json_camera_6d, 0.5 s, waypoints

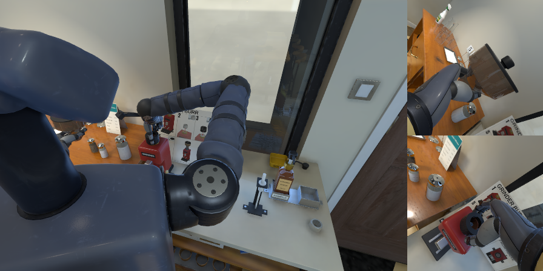R -232 4 884, -1 81 59, -17 -58 79, 65, tips 15 7 125, 24 87 126, 7 87 126, -10 40 66, -22 39 59. L -497 -21 799, 47 -49 74, 88 24 -40, 18, tips 18 -38 124, 24 -80 129, 3 -63 127, -13 -113 120, -31 -111 98. Base. Camera 763, 0 -80 -59
{"right": {"position": [-0.232, 0.004, 0.884], "rotation": [-0.985, 0.098, -0.143, -0.173, -0.583, 0.794], "gripper": 0.065, "thumb": [0.015, 0.007, 0.125], "index": [0.024, 0.087, 0.126], "middle": [0.007, 0.087, 0.126], "ring": [-0.010, 0.040, 0.066], "little": [-0.022, 0.039, 0.059]}, "left": {"position": [-0.497, -0.021, 0.799], "rotation": [-0.016, -0.838, -0.546, 0.883, 0.244, -0.401], "gripper": 0.018, "thumb": [0.018, -0.038, 0.124], "index": [0.024, -0.080, 0.129], "middle": [0.003, -0.063, 0.127], "ring": [-0.013, -0.113, 0.120], "little": [-0.031, -0.111, 0.098]}, "base": [0.000, 0.000, 0.000]}

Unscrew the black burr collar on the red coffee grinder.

{"right": {"position": [-0.233, 0.003, 0.884], "rotation": [-0.658, -0.447, 0.605, 0.753, -0.393, 0.528], "gripper": 0.066, "thumb": [0.015, 0.007, 0.125], "index": [0.024, 0.087, 0.126], "middle": [0.007, 0.088, 0.126], "ring": [-0.010, 0.040, 0.066], "little": [-0.021, 0.039, 0.059]}, "left": {"position": [-0.497, -0.022, 0.798], "rotation": [-0.015, -0.838, -0.545, 0.883, 0.245, -0.401], "gripper": 0.003, "thumb": [0.021, -0.057, 0.118], "index": [0.022, -0.069, 0.128], "middle": [0.003, -0.059, 0.126], "ring": [-0.014, -0.113, 0.120], "little": [-0.031, -0.112, 0.097]}, "base": [0.000, 0.000, 0.001]}
